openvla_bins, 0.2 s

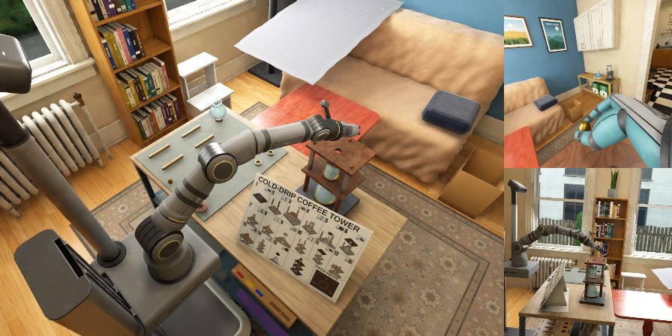R 335 -138 1029, 22 -16 96, 96 20 -18, 4, tips 14 28 104, 13 52 105, 5 38 53. Base. Camera 1063, -1 -66 -75

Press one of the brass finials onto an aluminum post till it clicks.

132 136 137 128 129 131 0 128 128 128 128 128 128 128 128 128 128 128 128
